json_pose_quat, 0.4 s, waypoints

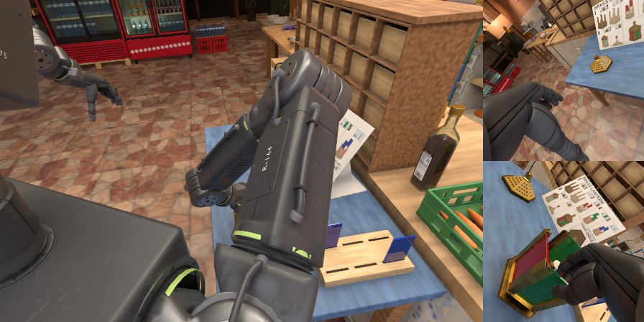R 459 -50 143, 7 -12 -99, 94 -34 10, 10, tips 13 28 104, 21 50 105, 6 51 105, -8 35 47, -18 35 43. L 477 338 386, 0 0 -100, -100 0 0, 81, tips 13 10 103, 18 -89 104, 3 -90 105, -11 -90 102, -24 -88 86. Base. Camera 0 -252 683, 73 32 -60, 36 -93 -6
{"right": {"position": [0.459, -0.050, 0.143], "rotation": [0.069, 0.817, 0.572, -0.007], "gripper": 0.010, "thumb": [0.013, 0.028, 0.104], "index": [0.021, 0.050, 0.105], "middle": [0.006, 0.051, 0.105], "ring": [-0.008, 0.035, 0.047], "little": [-0.018, 0.035, 0.043]}, "left": {"position": [0.477, 0.338, 0.386], "rotation": [0.001, 0.707, -0.707, 0.000], "gripper": 0.081, "thumb": [0.013, 0.010, 0.103], "index": [0.018, -0.089, 0.104], "middle": [0.003, -0.090, 0.105], "ring": [-0.011, -0.090, 0.102], "little": [-0.024, -0.088, 0.086]}, "base": [0.000, 0.000, 0.000]}

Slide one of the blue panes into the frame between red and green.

{"right": {"position": [0.459, -0.053, 0.162], "rotation": [0.069, 0.815, 0.576, -0.008], "gripper": 0.025, "thumb": [0.013, 0.020, 0.104], "index": [0.020, 0.059, 0.105], "middle": [0.006, 0.058, 0.106], "ring": [-0.009, 0.034, 0.052], "little": [-0.017, 0.033, 0.049]}}
